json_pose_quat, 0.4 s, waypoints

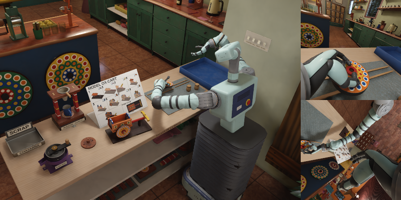R 451 -50 1221, 88 31 -36, -41 88 -25, 72, tips 12 -3 104, 18 81 105, 4 81 106. L 617 32 880, -11 -84 -54, -99 8 8, 14, tips 14 -20 91, 14 -57 92, 5 -37 54. Base. Camera -688 1359 2088, 60 -53 -60, -64 -77 4
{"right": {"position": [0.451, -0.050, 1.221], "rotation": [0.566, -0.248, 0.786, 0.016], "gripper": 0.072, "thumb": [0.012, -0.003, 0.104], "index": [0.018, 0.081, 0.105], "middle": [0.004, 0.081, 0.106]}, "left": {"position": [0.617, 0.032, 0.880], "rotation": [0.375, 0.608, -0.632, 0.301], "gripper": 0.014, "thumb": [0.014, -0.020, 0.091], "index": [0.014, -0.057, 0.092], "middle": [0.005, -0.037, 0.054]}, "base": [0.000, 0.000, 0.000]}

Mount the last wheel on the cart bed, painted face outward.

{"right": {"position": [0.450, -0.049, 1.221]}, "left": {"position": [0.588, 0.097, 0.919], "rotation": [0.352, 0.673, -0.629, 0.166], "gripper": 0.000, "thumb": [0.014, -0.031, 0.087], "index": [0.016, -0.046, 0.087], "middle": [0.005, -0.037, 0.053]}}
